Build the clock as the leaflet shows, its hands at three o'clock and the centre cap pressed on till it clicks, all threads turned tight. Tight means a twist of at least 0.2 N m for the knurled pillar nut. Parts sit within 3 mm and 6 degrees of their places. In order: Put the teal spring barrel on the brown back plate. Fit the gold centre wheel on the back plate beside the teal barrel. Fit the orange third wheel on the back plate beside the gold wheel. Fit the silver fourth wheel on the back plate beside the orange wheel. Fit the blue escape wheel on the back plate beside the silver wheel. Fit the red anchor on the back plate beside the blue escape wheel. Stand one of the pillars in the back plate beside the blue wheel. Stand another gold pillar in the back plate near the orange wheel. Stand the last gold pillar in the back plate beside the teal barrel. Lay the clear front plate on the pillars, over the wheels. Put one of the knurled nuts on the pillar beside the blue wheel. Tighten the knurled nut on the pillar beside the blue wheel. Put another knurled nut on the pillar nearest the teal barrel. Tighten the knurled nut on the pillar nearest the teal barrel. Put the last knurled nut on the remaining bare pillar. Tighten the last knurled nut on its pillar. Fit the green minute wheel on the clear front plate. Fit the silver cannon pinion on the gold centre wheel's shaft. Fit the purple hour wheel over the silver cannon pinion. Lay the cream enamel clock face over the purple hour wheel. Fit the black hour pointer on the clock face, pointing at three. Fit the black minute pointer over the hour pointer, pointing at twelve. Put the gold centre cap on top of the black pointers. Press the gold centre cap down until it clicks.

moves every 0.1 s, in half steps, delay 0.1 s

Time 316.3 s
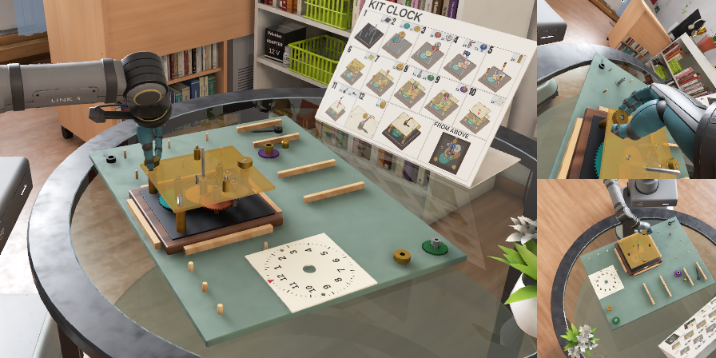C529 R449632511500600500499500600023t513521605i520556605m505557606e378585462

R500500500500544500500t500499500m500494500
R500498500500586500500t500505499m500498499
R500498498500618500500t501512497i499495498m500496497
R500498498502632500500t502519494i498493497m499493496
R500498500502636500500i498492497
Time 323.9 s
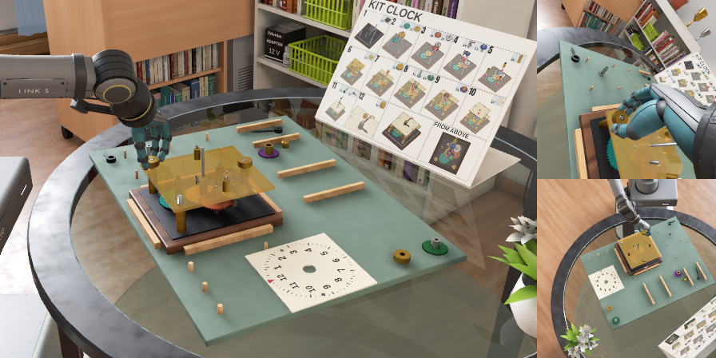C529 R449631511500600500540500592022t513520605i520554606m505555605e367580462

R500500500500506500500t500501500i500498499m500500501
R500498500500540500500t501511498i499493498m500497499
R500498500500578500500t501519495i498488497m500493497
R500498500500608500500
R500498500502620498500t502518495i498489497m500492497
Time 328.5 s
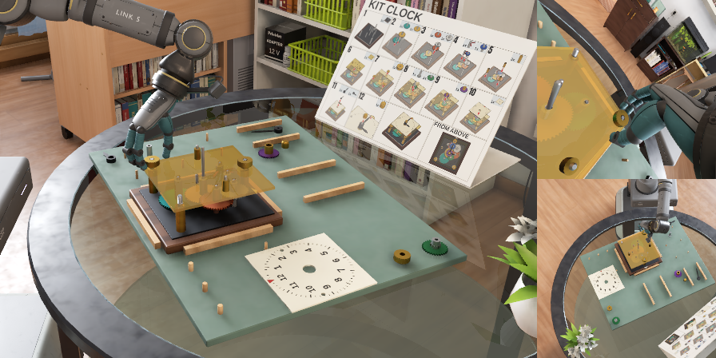C529 R449631511500600500426500433036t511513604i520562606m505562605e390569532

R502500498500452500500
R500500498500414500500
R500498500500388500500
R500498500500378500500
R500498500500376500500
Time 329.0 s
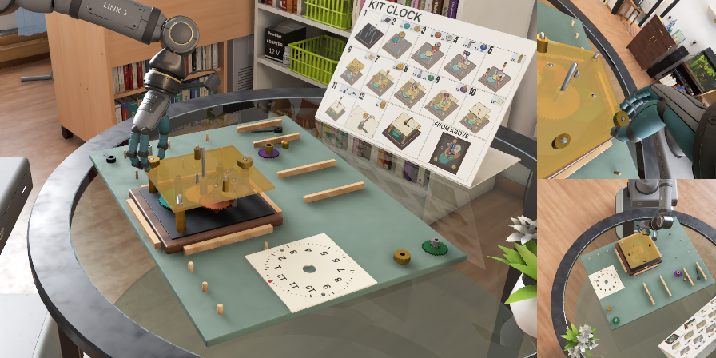C529 R449631511500600500465500406033t512516604i520562606m505562605e379561530

R500498500500376500500
R500498500500376500500
R500500502500388500500
R498500502500424500500
hold
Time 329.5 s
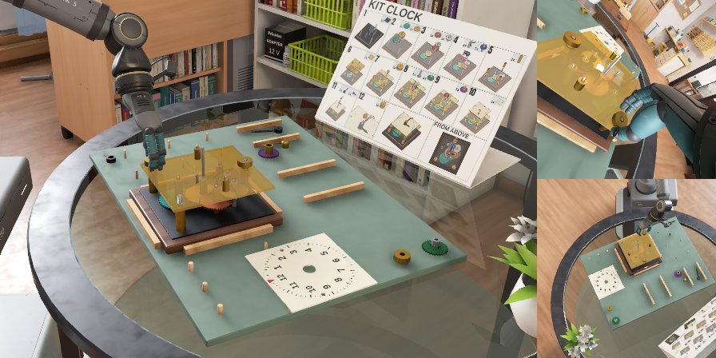C529 R449631511500600500550500413033t512516604i520562606m505562605e362554517

hold
hold
hold
R502500498500500500500
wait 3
Rt501503500i500495500m500496500
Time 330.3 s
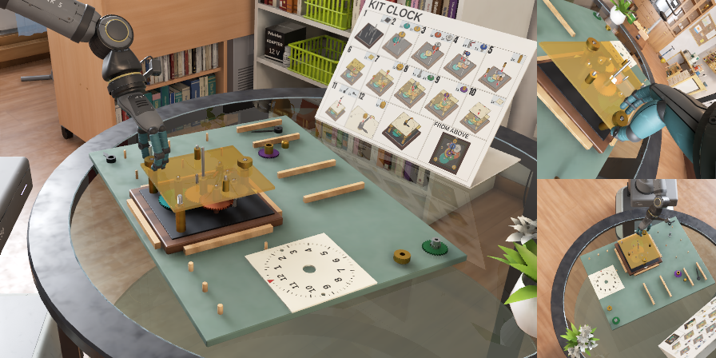C529 R449631511500600500558500419033t512516604i520562606m505562605e361553516

Rt501504500i500494500m500495500
Rt500504500i500494500m500495500
Rt500504500i500494500m500495500
Rt500504500i500494500m500495500
R500500500500500498500t500504500i500494500m500495500
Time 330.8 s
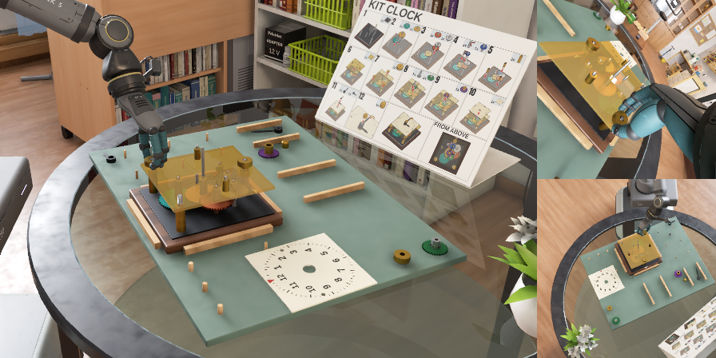C529 R449631511500600500558500419022t513520604i520555606m505556605e361553516

Rt500501499i500498499m500499499
R500500500500504500500t501511498i499494498m500495498
R500500500500522500500t502520494i498489496m499491496
R500500500500542500500t503526491i498486495m499488495
R500500500500558500500
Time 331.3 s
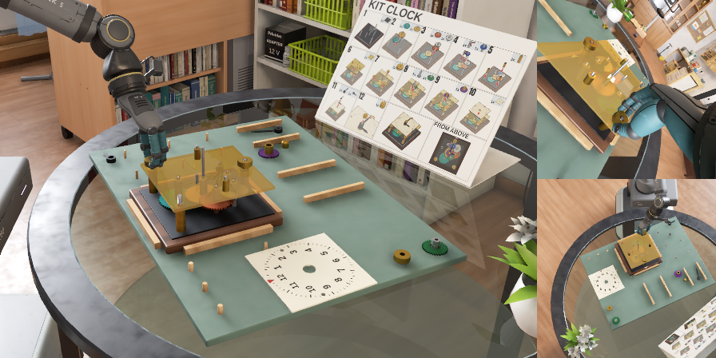C529 R449631511500600500553499415018t512522604i520553606m505554605e362553517

R500500498500566500500t504526490i497485494m500487494
R500500498500568500500
R500500498500568500500t508525491i496486495m499486494
R500500498500568500500
R498500498500568500500t511526490
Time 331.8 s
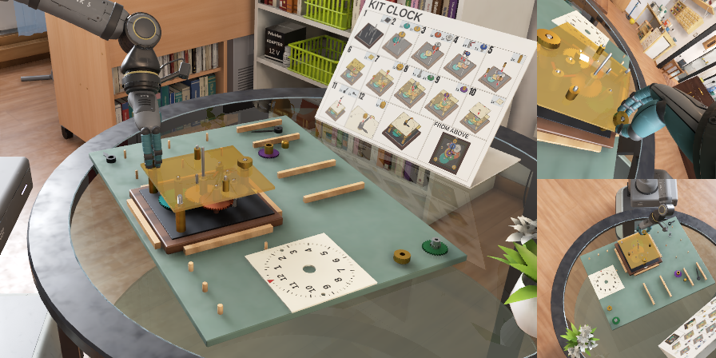C529 R449632511501600499509499400017t507523604i521551605m506554605e371557524

R498500498500568500500
R498500498502564502500
R500500500502546500500
Rt513526490i498485494
hold
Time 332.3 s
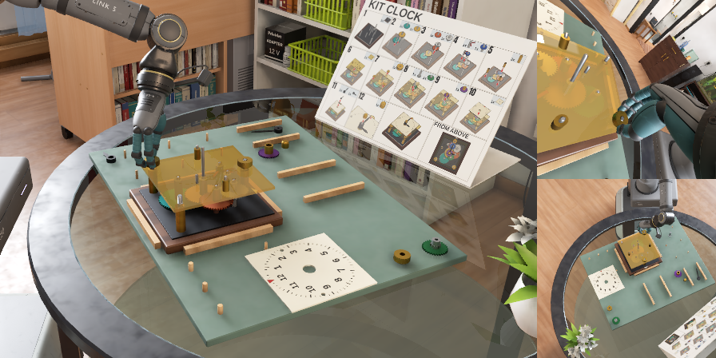C529 R449632511500600500467500406016t505524603i520552606m504553605e380562530

Rt516526490i497485494
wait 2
Rt509513497i498492498m500494498
Rt500501500i501500500m500499500
Rt500499500i501501500m500501500
Rt500499500i500501500m500501500
Rt501498500i500502500m500502500
Rt501497500i500503500m500502500
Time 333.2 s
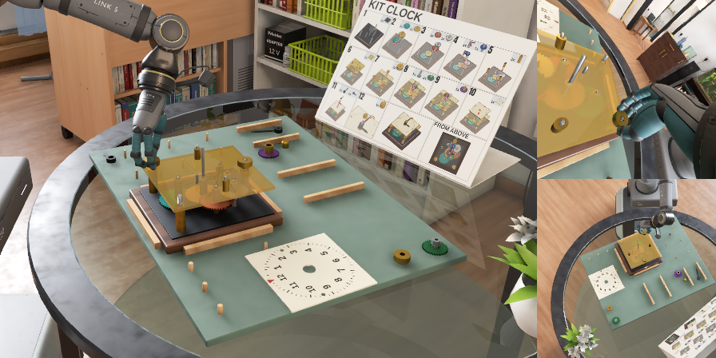C529 R449632511500600500465500406019t504522604i522553606m504555606e381562530

Rt504492500i500510499m500508499
Rt506494500i498509499m500508499
Rt506497501i498506500m501505500
hold
hold
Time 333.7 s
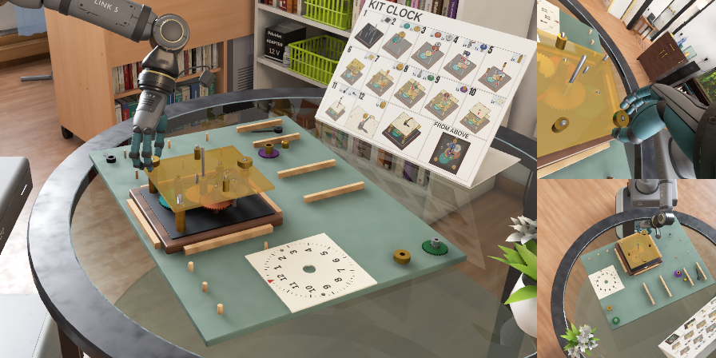C529 R449632511500600500465500406035t510516604i521563605m505563605e381562530

Rt502501500
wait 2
R500498498500478500500
R500498498500438500500
R500498498500398500500
R500500500500376500500
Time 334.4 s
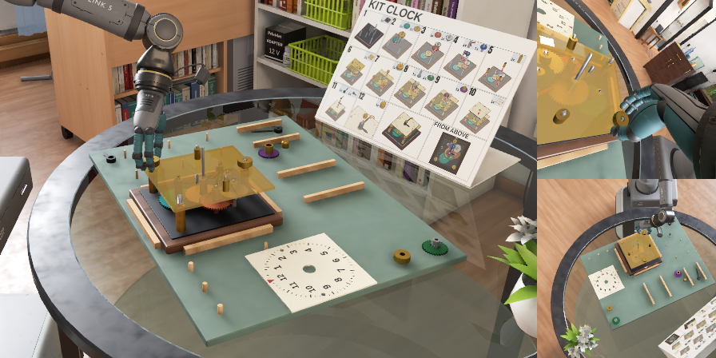C529 R449631511500600500492500400033t513517604i520563606m505562605e375559527

R500500502498392500500
R500500502498432500500
hold
R500500500
hold
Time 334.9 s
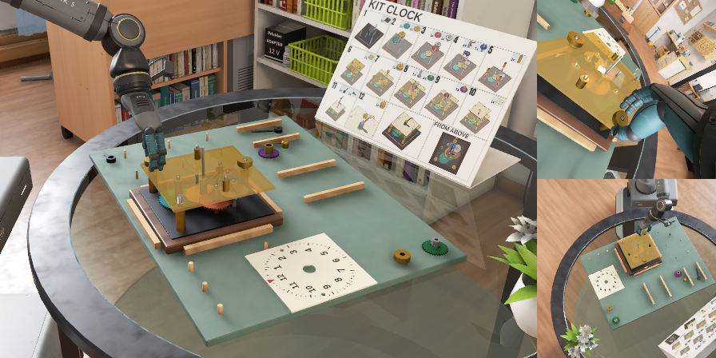C529 R449632511500600499540499408033t513517604i520563606m505562605e365554520

hold
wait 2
R502500500502500500500t500504500i500494500m500495500
hold
Rt500504500i500493500m500495500
Rt500504500i499493500m500495500
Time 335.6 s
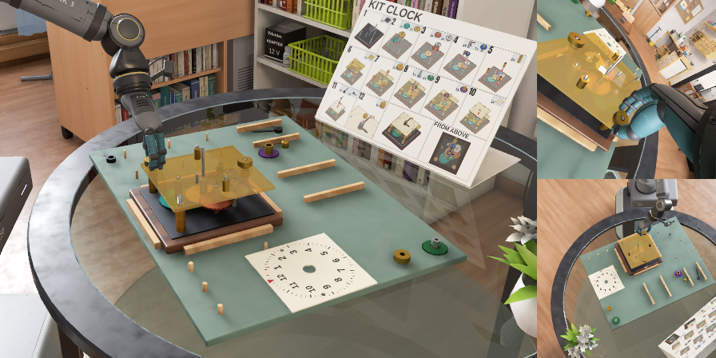C529 R449632511500600500540500408026t513520604i520558606m505558605e365554520

Rt500504500i500493500m500495500
Rt500499500i500493500m500495500
Rt500505499i499496499m500497499
R500500500500504500500t501516496i498492497m500494497
R500500500500522500500t502525491i497488495m499490495
R500500500500546500500t502526490i498487494m499489494
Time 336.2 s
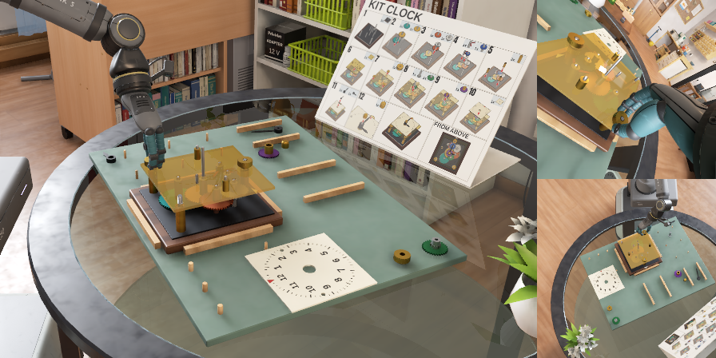C529 R449632511500600500539500408020t513521604i520553606m506554605e365554520

R500500500500564500500t503526490i498485494m499487494
R500498498500570500500
R500498498500572500500i497486495
R500498498500572502500t508525491
R498498498500572502500
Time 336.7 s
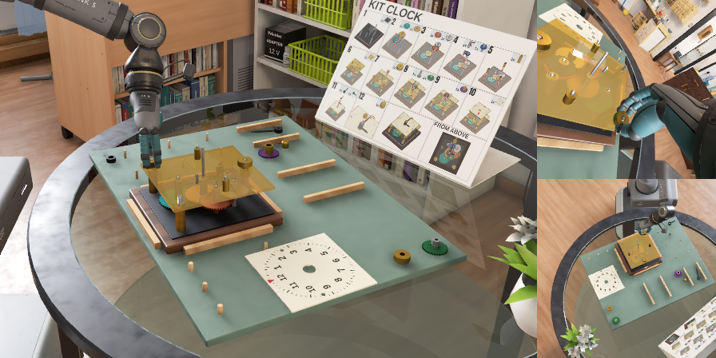C529 R449632511501600500500500400016t508524604i522551605m505555605e373558526

R498498498500572500500t512525490m499486494
R496498501500572500500t514526490
R498498500500574500500
R502500500502574500500t516525490i496485494m500488495
R504500499502574500500
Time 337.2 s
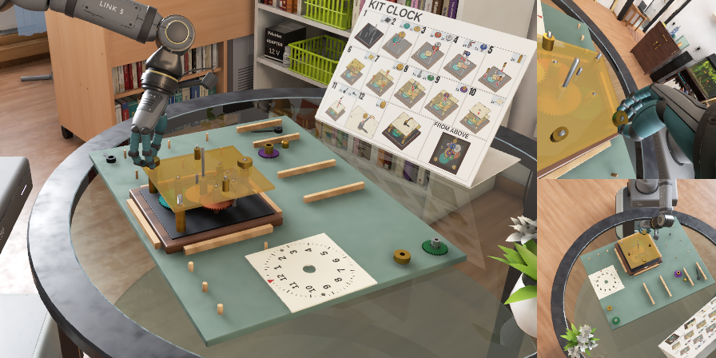C529 R449632511500600500450500413014t504525603i522552606m504553605e384564531

R502500500502572500500t517525490
R500500498500568500500
R502500498500550500500t517524490i494483493
hold
Rt519524490i494481492
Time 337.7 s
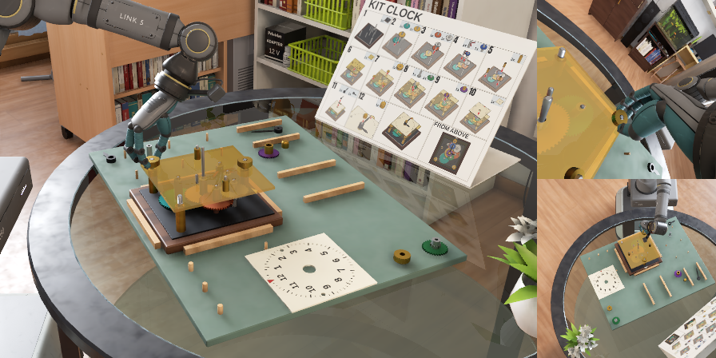C529 R449632511500600499415500447014t505526603i523552606m504552605e393571531

hold
Ri498480492m501492496
hold
Rt510512497i499490497m500496498
Rt499500500i497500500m499500500
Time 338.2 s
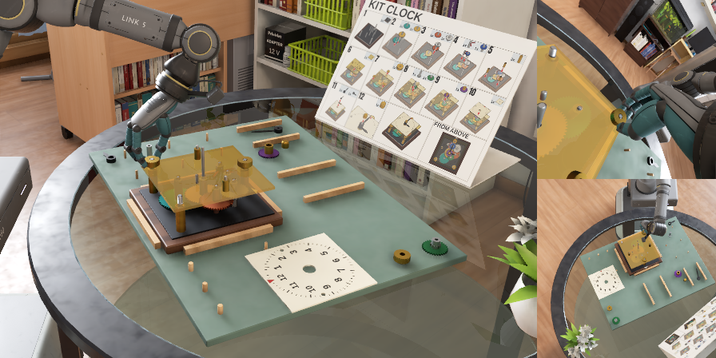C529 R448632512499600500413499451013t508526603i522554606m505550604e393571531

Rt499499500i497501500m499501500
Rt500498500i499501500m499501500
Rt502498500i499502500m500501500
Rt502497500i499502500m500502500
Rt504492501i499507499m501509500
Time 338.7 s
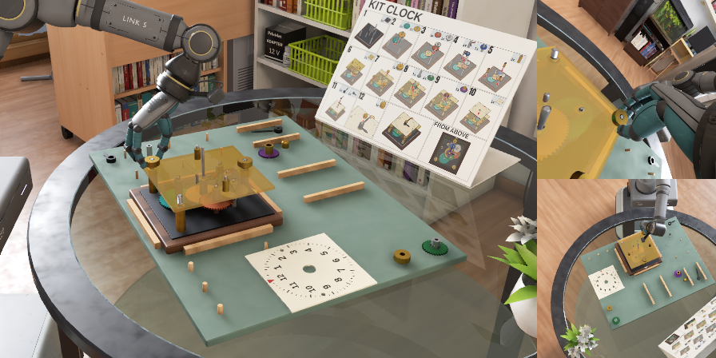C529 R449632511500600500413500451020t505523603i519557606m504553605e394572531

Rt506492501i501506499m501510500
Rt505495501i501504499m502510500
Ri502500500m501503501
R500488498t502500500m501499500
R500468498m500498500
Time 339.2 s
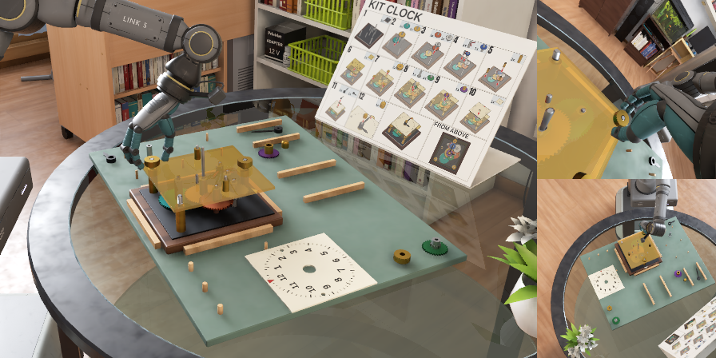C529 R449632511500600500413500451035t511516604i519563605m505564605e394572530

R500442498
R500422500
R500418500
R498428500500500498500
R498450498499498496500e489488486
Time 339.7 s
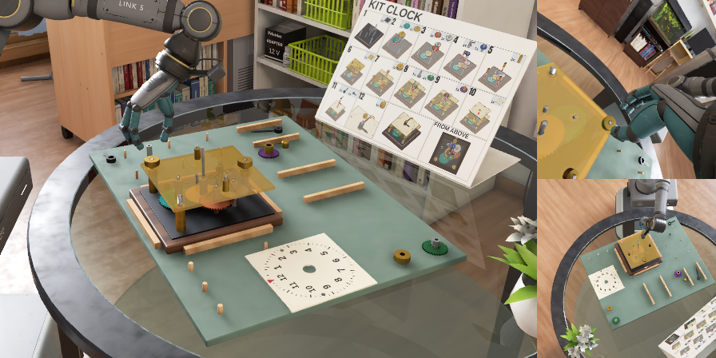C529 R449619511501600500413500451033t512516604i520562606m505563605e392570529

R498472498
hold
R500496500
hold
hold
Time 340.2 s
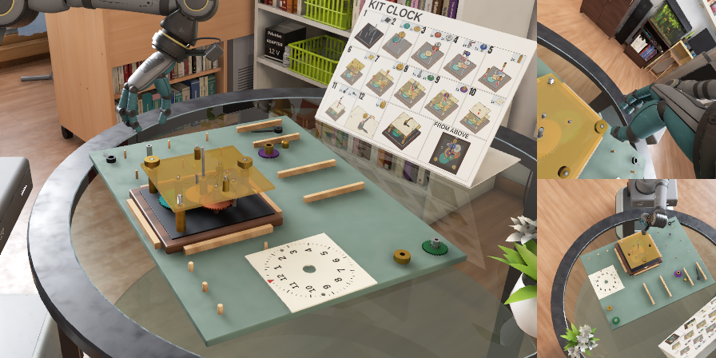C529 R449614511502600499413502450033t512516604i520562606m505563605e391568527

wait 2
B500499501
B500495504
B500490508
B500484511
B500478515
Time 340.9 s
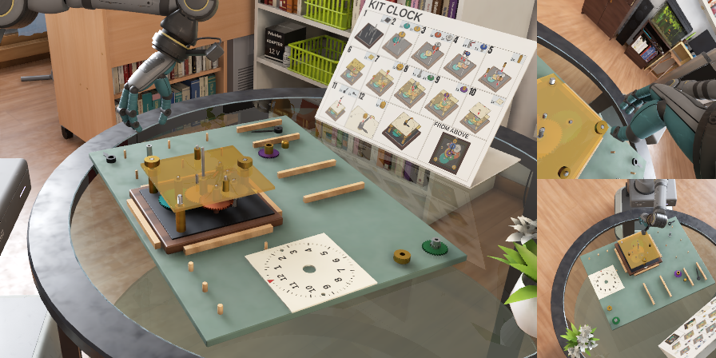C529 R449614510502600499414502449033t512516604i520562606m505563605e391569526

B501473520
B501468524
B501463527
B501458531
B502453534
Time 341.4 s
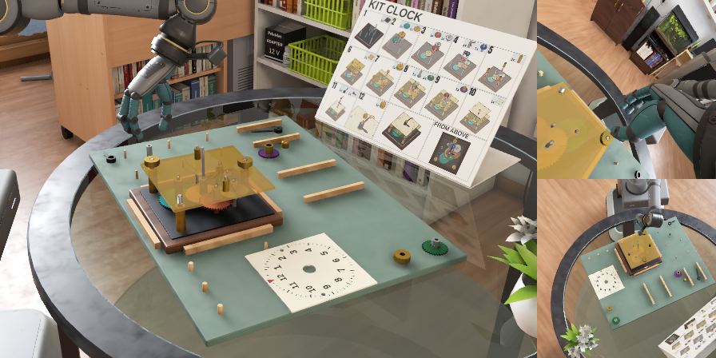C529 R450614504502600500418502442033t512516604i520562606m505563605e391569516

B502449538
B502444541
B502441544
B503437546
B503434548
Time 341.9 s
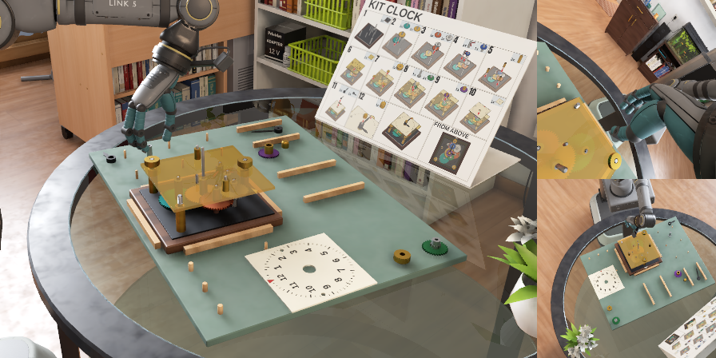C529 R454614492502600500428502431033t512516604i520562606m505563605e394569497

B503431551
B503428553
B504426555
B504424556
B504423557
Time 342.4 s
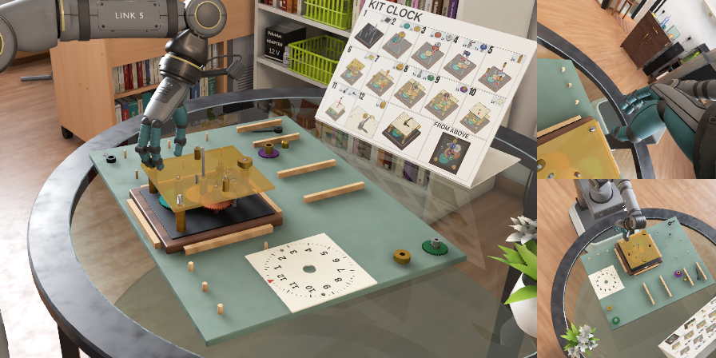C529 R461614479502600500442502419033t512516604i520562606m505563605e401569472

B504422557
B504421558
B504421558
B504421558
B505422557
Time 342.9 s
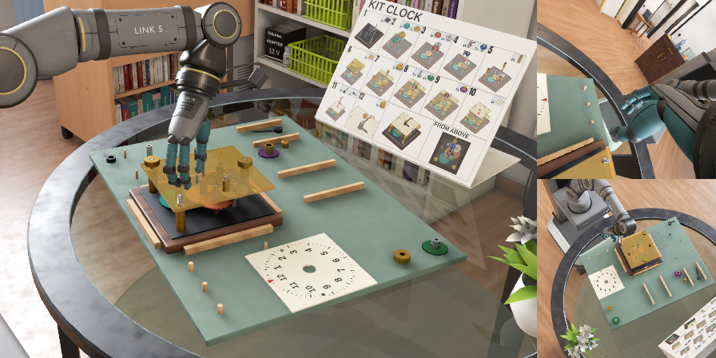C529 R472614465502600501460502409033t512516604i520562606m505563605e414569447

B505423557
B504424556
B503426555
B503428553
B504430551
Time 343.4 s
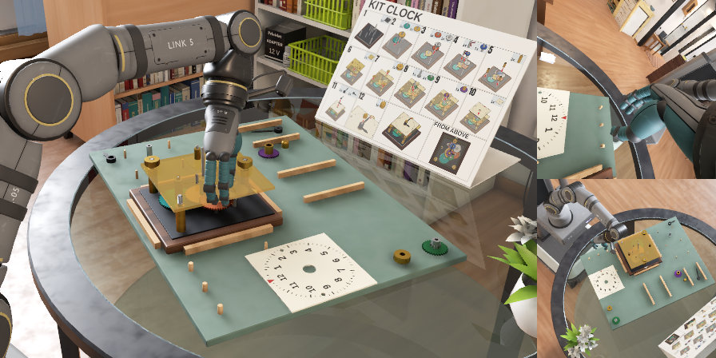C529 R485614455502600501479502402033t512516604i520562606m505563605e432569425

B503433549
B503437547
B502440544
B502444541
B502448538
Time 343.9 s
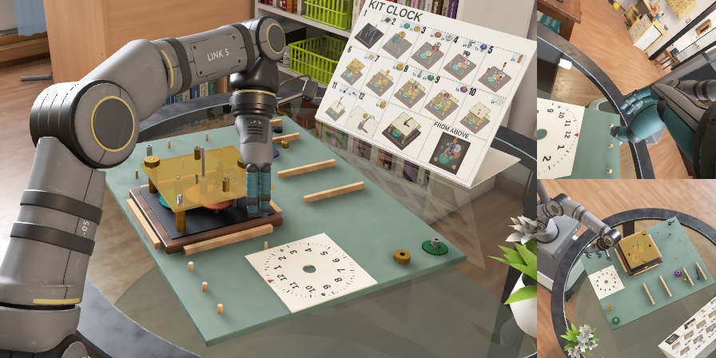C529 R498614448502600502495502400033t512516604i520562606m505563605e451569410

B502453535
B502457532
B501462528
B501467524
B500472520
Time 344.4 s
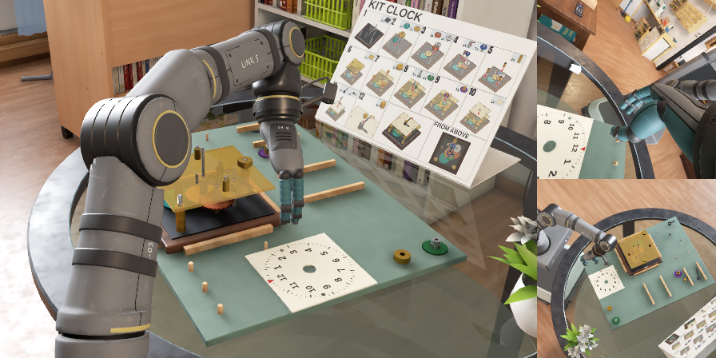C529 R507614445501600502508502400033t512516604i520562606m505563605e468569400

B500478517
B500483513
B500489508
hold
hold
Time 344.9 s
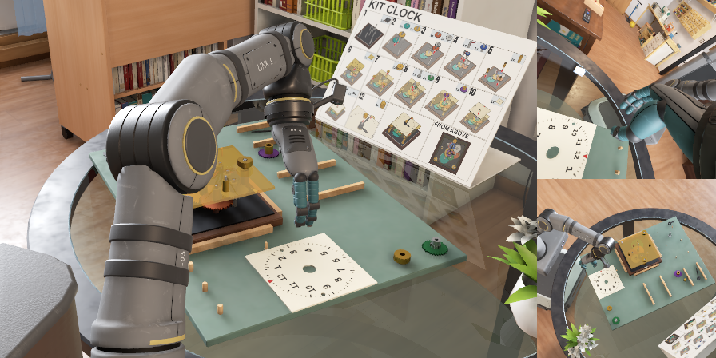C529 R510614444501600502512502401033t512516604i520562606m505563605e472569397

hold
hold
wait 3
R515506508500492500500t500498500i500503499m500502500
R531514515500482500500
R551522526498468500500i500502500
